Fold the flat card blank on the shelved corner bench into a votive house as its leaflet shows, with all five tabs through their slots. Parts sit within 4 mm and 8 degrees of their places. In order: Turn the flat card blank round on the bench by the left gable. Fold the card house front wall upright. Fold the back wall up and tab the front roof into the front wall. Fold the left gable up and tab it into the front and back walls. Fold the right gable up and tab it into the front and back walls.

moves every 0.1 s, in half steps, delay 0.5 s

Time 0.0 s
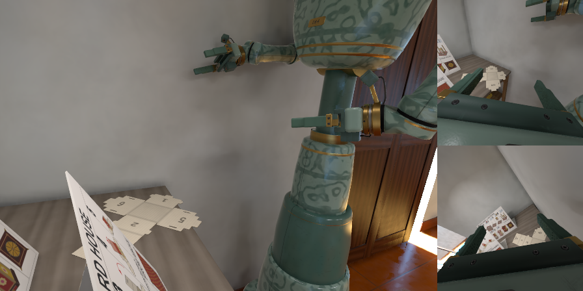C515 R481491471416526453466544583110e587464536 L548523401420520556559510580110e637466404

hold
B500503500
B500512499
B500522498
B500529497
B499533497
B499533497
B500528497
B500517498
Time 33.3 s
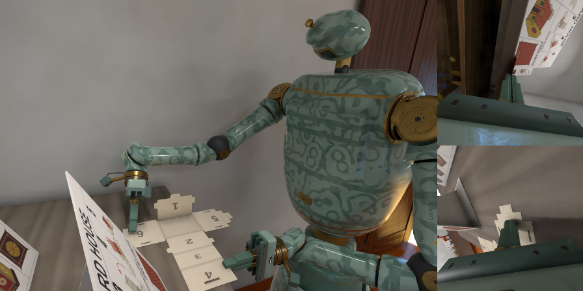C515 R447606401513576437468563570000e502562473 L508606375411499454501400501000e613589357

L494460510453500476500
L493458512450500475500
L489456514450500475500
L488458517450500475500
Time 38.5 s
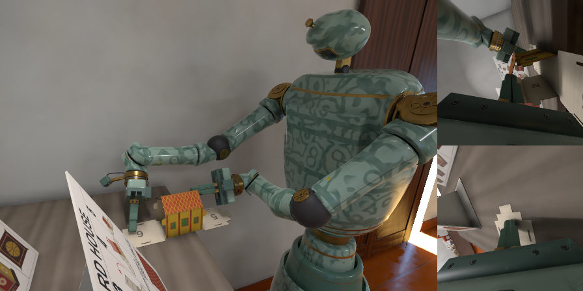C515 R447606401512576436468564570000e502562473 L482583424411499454523585453001e557570383

L499502498495500498500
L498502501492500497500
L498502501492500497500
L498502501495500498500
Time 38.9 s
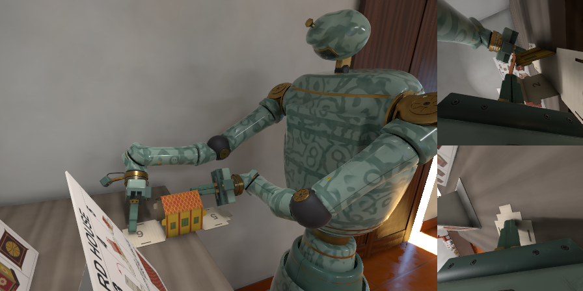C515 R447606401512576436468564570000e502562473 L482583424411499454524584452001e556569382

L498502501496500500500
hold
L499500498
L499498498500500500500
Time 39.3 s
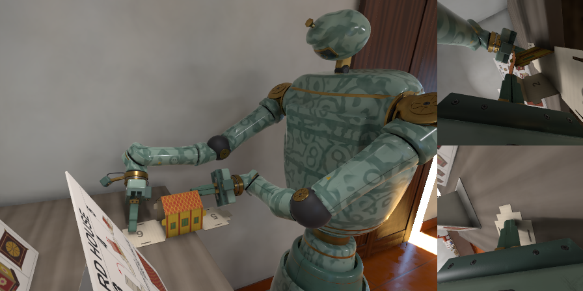C515 R447606401512576436468564570000e502562473 L482583424411500454526582448001e556569382

hold
L499500498500500500521
hold
L500500500498500501500
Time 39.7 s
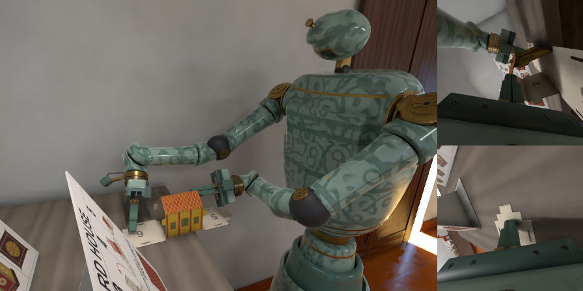C515 R447606401512576436468564570000e502562473 L482584424411499454527580447001e556569383

hold
hold
hold
L503500501
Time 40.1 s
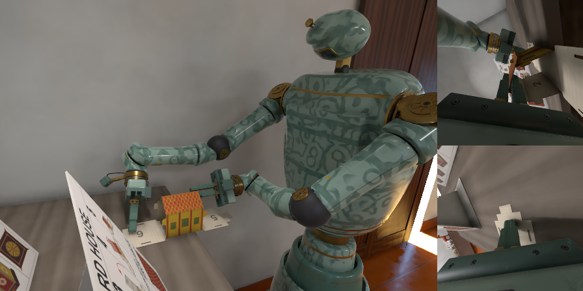C515 R447606401512576436468564570000e502562473 L482584424411500454527581447021e556569382

L512500506
R503508501 L520500510503500501500
R501504502 L528498513511504504500
R502496504 L530498512521508507507
R500484509500500500500 L525496506545514516500e510508471
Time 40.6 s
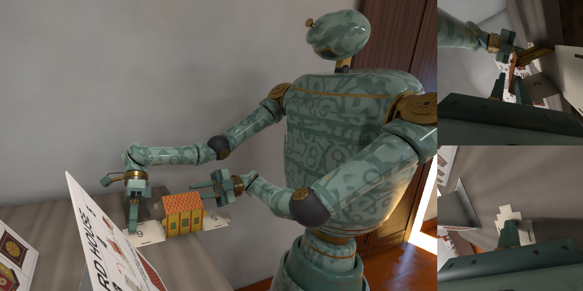C515 R447606401512576436468564570000e502562473 L482584424411499454527580446022e556569382

R494472514498500501500 L517494498568520525500
R481470525495504503500 L513494494582524527500
R471476536488506503500 L512494492590528525500
R464490544485508505500 L512494492594530523500
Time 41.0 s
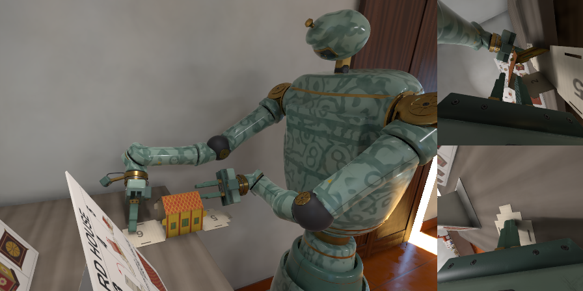C515 R447606401513576437468564570000e502562473 L487583426410500456524583450022e558571382

R461500543485508505500 L514494493593528517500
R471508532490506503500 L517496494596528511500e525492432
R485508519495504503500 L520498495597530507500
R493504508 L521502497596530500500
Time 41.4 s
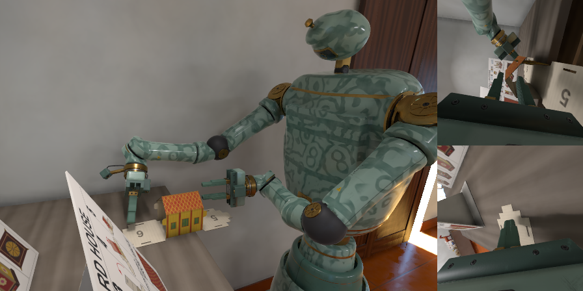C515 R444601405511575434468565569000e501563476 L491583426404503472504600497029e561573373

L521502498595528494500
L524504499597526489500
L529508499597526484500e543500455
L531510500596518482500e547508468
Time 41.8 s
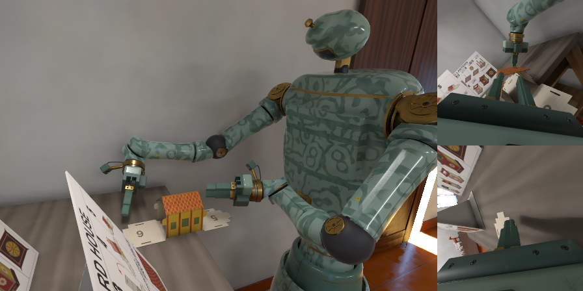C515 R437601413505569427470570564000e501564481 L494582424400502496500577563029e566572358

L532512502596510478500
L536514505596504473500
L538518506596500473500
L541522507596498473500e568536516
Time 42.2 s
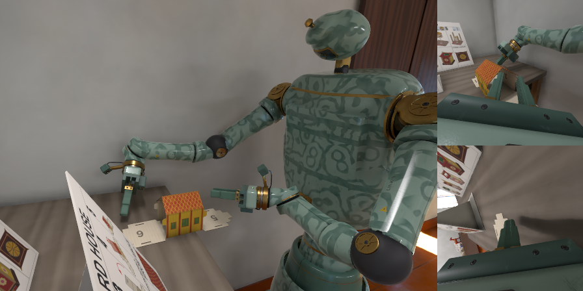C515 R436602414504568427470571564000e501564482 L499582424402502519519517597029e575571347

L544524508598498473500e567532519
L545526509595498472500e567528519
L543526510587498473500e563526520
L533520508565498482500e547516515
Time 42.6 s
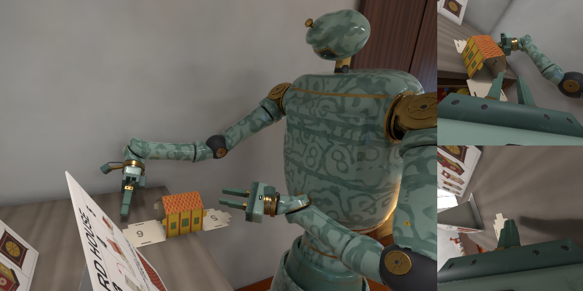C515 R436602414504568427470570564000e501564482 L506585424404501528523446581029e586576343

L522514505541500489500e531510509
L512506501520500495500e515504504
L504502500
hold
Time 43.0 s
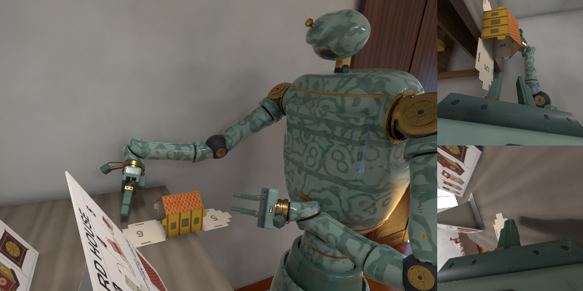C515 R436602414504568427470570564000e501564482 L515591426404501528507404526029e601583347

hold
L500512500
L498526501498500501500
L497544504497500504500
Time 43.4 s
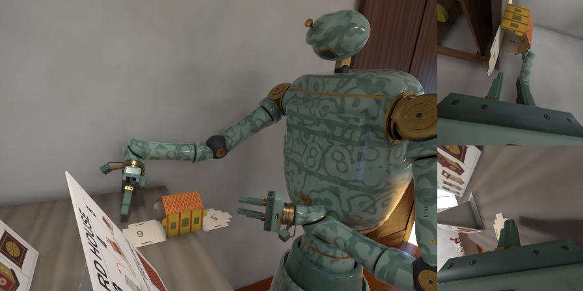C515 R436602414504568427470570564000e501564482 L519593427404500528499400499029e608585349

L495554503498498505500
L487546504497498504500
L481532507
L477516507
L478506506
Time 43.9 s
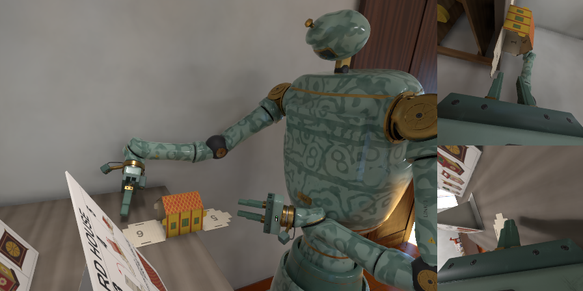C515 R436602414504568427470570564000e501564482 L519596427404500528500400500029e608586350

L485500505
L488498503
hold
hold
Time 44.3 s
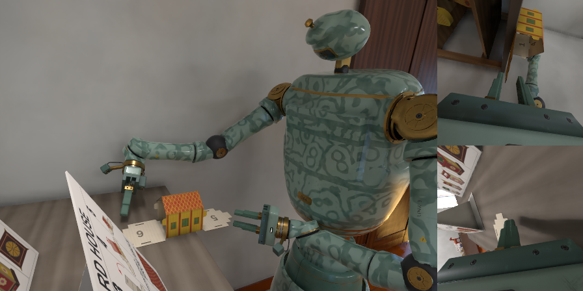C515 R436602414504568427470570564000e501564482 L516606428404498527503400501029e607588354

hold
L500500500500500500471
hold
hold
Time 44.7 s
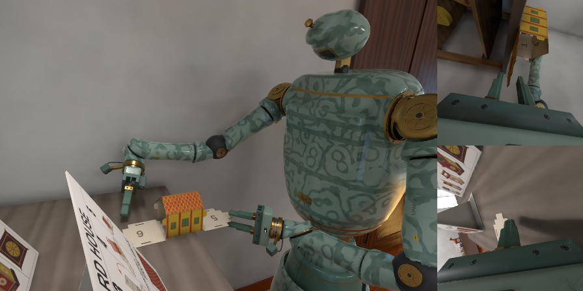C515 R436602414504568427470570564000e501564482 L512606429404498527502400501029e604588356

hold
hold
hold
L503492501504500494500
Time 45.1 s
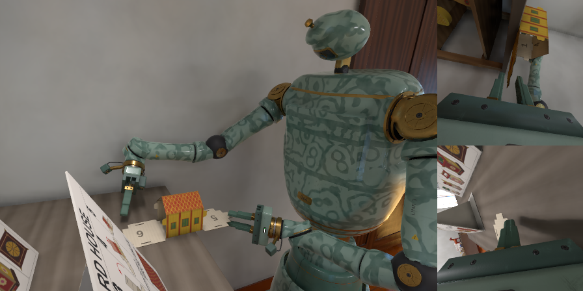C515 R436602414504568427470570564000e501564482 L512606429404498527502400501009e604588356

L500482500508500485500e499494489
L496470497516500472500e497492484
L494460496521500461500e493490481
L491454495523500456500e481488480
L488454494525500455500e466484481
L486458494525500455500e455482482
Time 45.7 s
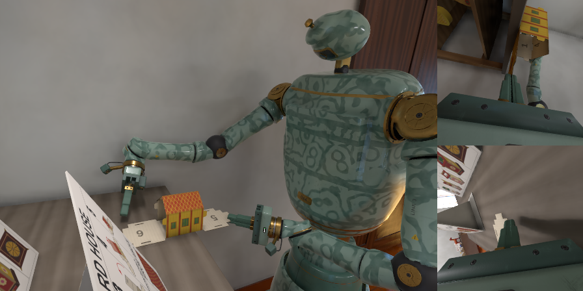C515 R436602414504568427470570564000e501564482 L512606429404500527501400500001e604588356

L483460493525500455500e445478482
L480464490525502455500e440472482
L476466487526502452500e438466481
L473470486524500453500e436460482
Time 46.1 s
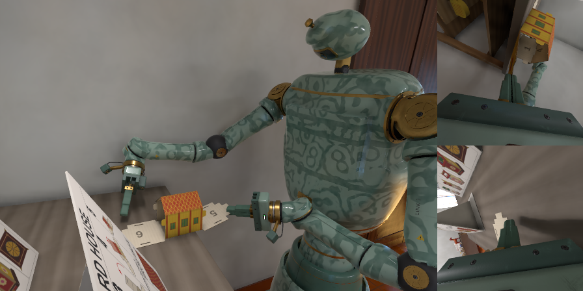C515 R436602414504568427470570564000e501564482 L510598428406520528475404486001e602586352

L471472485524500453500
L468476484525500455500
L467478483525500455500
L470484484524500457500
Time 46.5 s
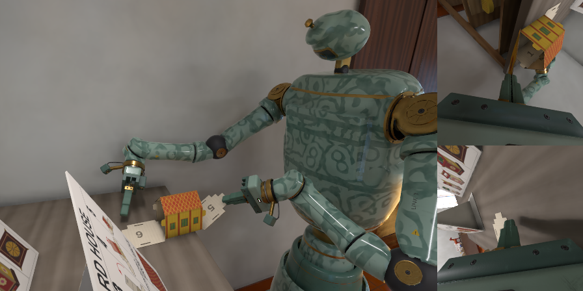C515 R436602414504568427470570564000e501564482 L506589426417544534446421470001e591581348

L472488484521500461500
L476490487516500470500
L481492489513500476500
L482496491512500479500
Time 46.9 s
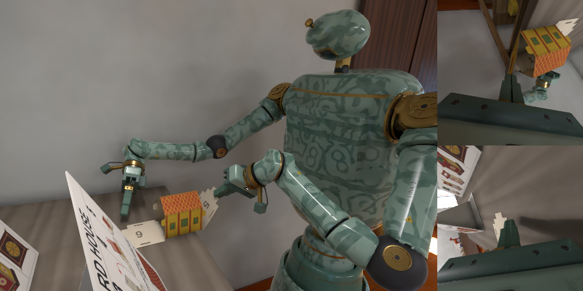C515 R436602414504568427470570564000e501564482 L500584423435562544424450459001e578572344

L484498490510500480500
L485498492509500482500
L488498493508500485500
L493500495506500490500
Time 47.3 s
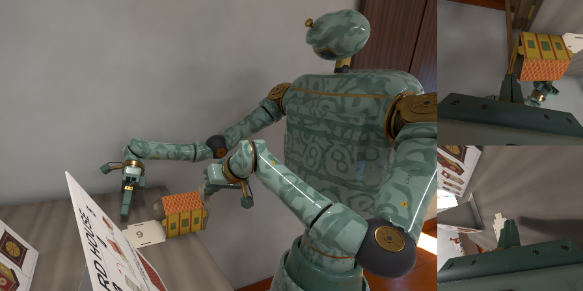C515 R436602414504568427470570564000e501564482 L494581419454570554414480453001e570563341

L496500497
hold
hold
hold
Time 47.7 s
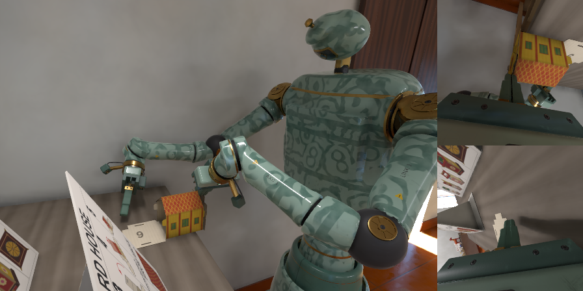C515 R436602414504568427470570564000e501564482 L490580417465572560412497452001e566559342

L501490502
L501480502
L501466502
L502456499
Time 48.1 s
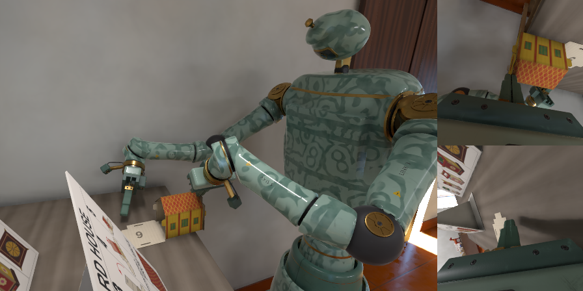C515 R436602414504568427470570564000e501564482 L489580417468572562412502453001e565559342

L502452499
L500454500
L500462500
L501472502
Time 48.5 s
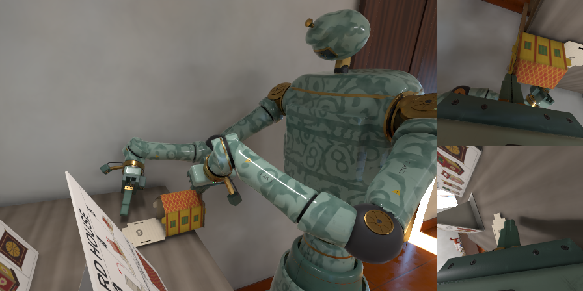C515 R436602414504568427470570564000e501564482 L489578417468572562412502452001e564558342

hold
hold
L500498500
hold
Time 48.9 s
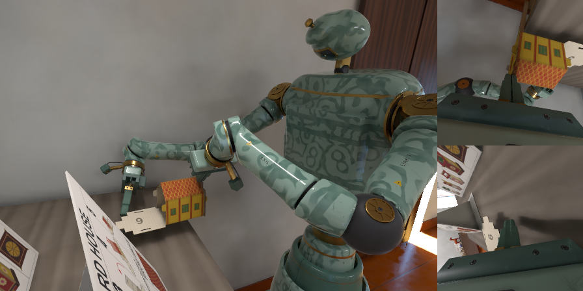C515 R436602414504568427470570564000e501564482 L489568417468572562412502452001e561552340

hold
hold
R505500491
R506502481499500498500
R510506466501498497500
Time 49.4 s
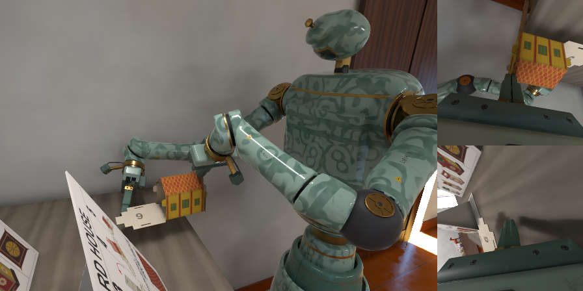C515 R436602414504568427470570564000e501564482 L489566417468572562412502452001e560550340

R513506454
R509496458502498499500 L502500499
R503482465502500499500
R499464480
R502450490502502499500
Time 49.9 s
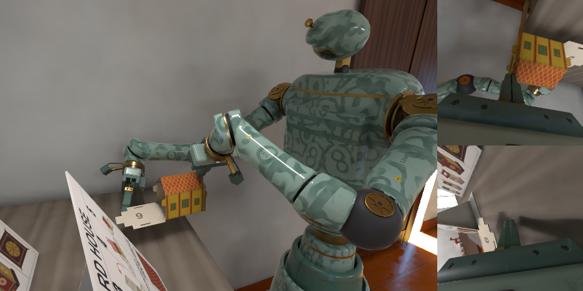C515 R437602412505568427470571564000e501564481 L489565417468572562412502452001e560550340

R505444497502504499500
R511442499
R518444500503502501500e506512504
R524448504503502501500
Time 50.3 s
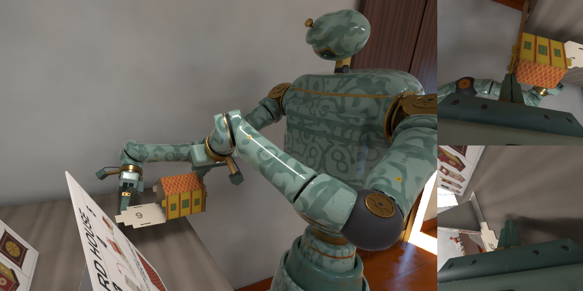C515 R438602403507569428470570565000e500560475 L489566417468572562412502452001e560550340

R531452505502504499500
R537456507
R540460509500502500500 L501498502500502500500
R543466510500502500500
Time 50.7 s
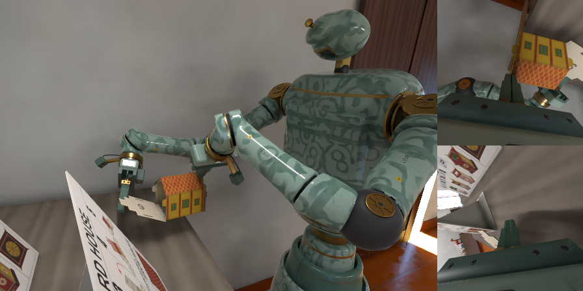C515 R439590402505570429472570566000e500560475 L489566417468572562412502452001e560550340

R540474509
R535480508499500498500
R528488507
R523492507501500497500
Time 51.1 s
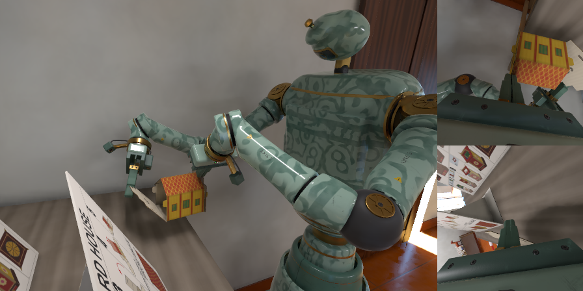C515 R445580403503571430473568568000e502564478 L489566417468572562412502452001e560550340

R521494506502502499500
R519496506
R516496506
R512496503e507506501
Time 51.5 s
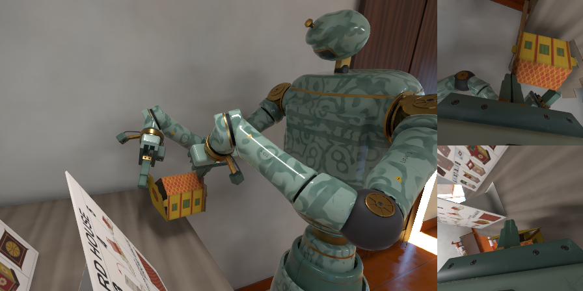C515 R453574405501571430474568568000e504568482 L489565417468572562412502452001e560550340

R510498502
hold
hold
hold
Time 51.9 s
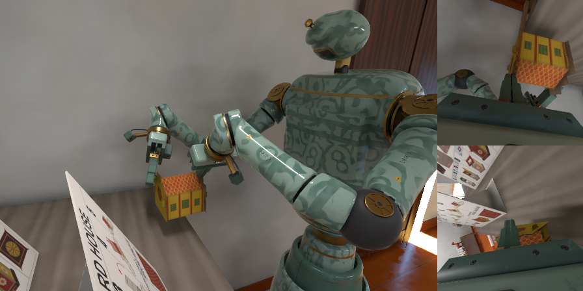C515 R457573407501572430475568569000e505570485 L489566417468572562412502453001e560550340

R498494501
R490490503
R475484508500504500500 L497502499
R460476513500508500500 L497504499
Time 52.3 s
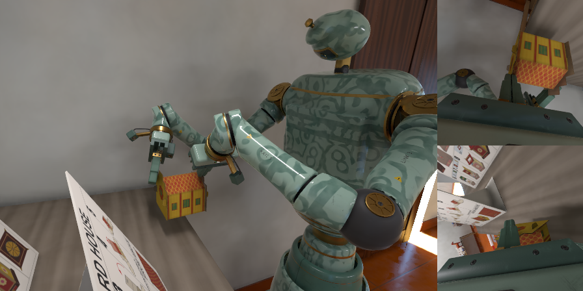C515 R458572407501572430475568569000e506570485 L489565417469572562412502453001e560550340

R443468515500514500500 L491512495
R429460514498522501540 L482522491
R424458508498526501540 L475532485
R422458500500528500540e475458472 L472538483498498501500
R424458490500530500519 L470538484
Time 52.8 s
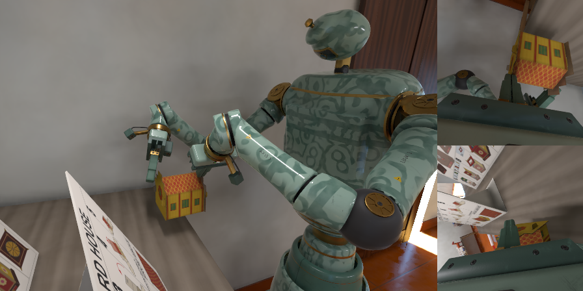C515 R456571408501572430476568569000e504568485 L489566417469572562412502453001e560550340

R430462485501526502500 L472536484499500503500
R451470486501520502500 L481530489
R471480492499512503500 L488524493
R488490497499506503500 L494514496
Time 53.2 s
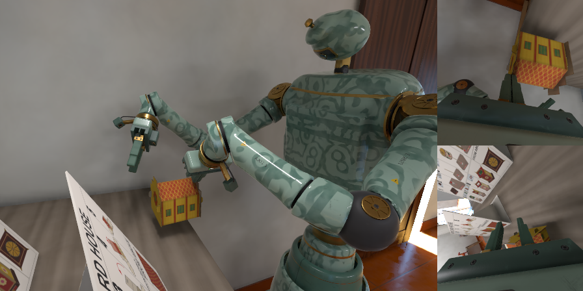C515 R442563411491571430486568572040e498561484 L485570415469572562412502453001e560552341

hold
L503502501
hold
hold
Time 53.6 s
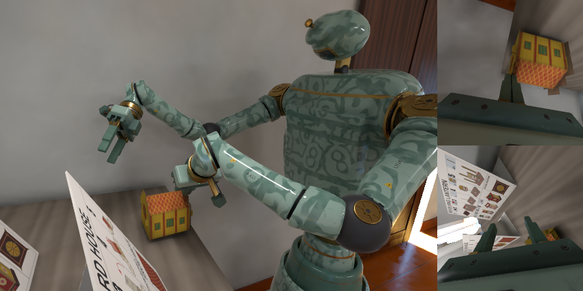C515 R427556408479572433499568573059e493551477 L479578412468572562412501453001e560555344

L500500500
hold
L500500500500500500529
hold
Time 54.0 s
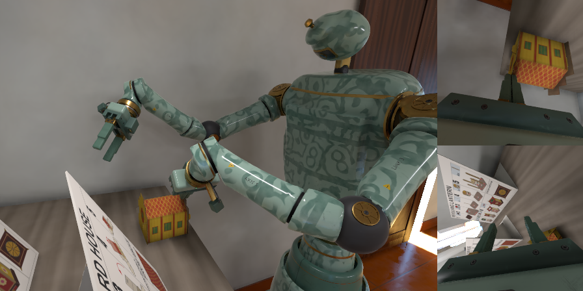C515 R426555408477571434500568573059e493550477 L479580411468572561412501453001e560556345

hold
hold
L502496499
L504494498
L505490493
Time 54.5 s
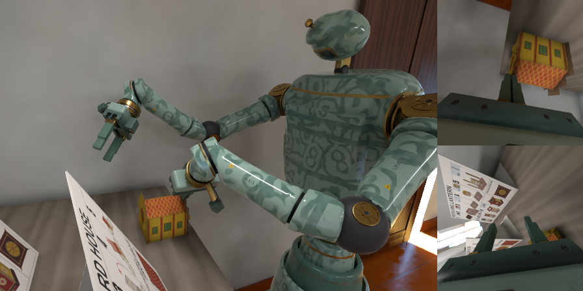C515 R426555408477571434500568573059e493550477 L478581411467572561412500453018e560556345

L510480484
L518470478500500500540
L533464482
L552460488
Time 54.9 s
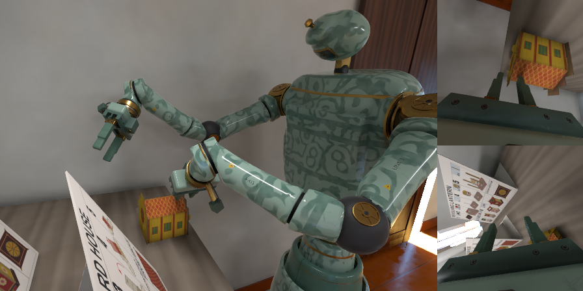C515 R426555408477571434500568573059e493550477 L479580411468572561412501453030e560556345

L573458500
L584460508e537494462
L590462512e538494464
L586464512e534488466
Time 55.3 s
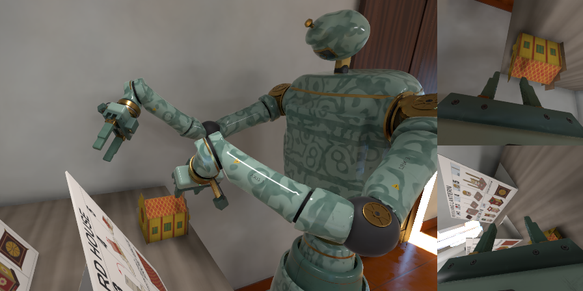C515 R426555408477571434500568573059e493550477 L481576407467572561412501452059e562554341

L566472508e524488475
L543482506
L522490505
L508496503
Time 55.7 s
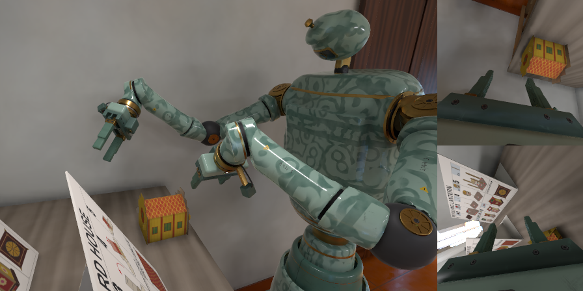C515 R426555408477571434500568573059e493550477 L497567407467572561412500452070e569552333

hold
hold
hold
hold
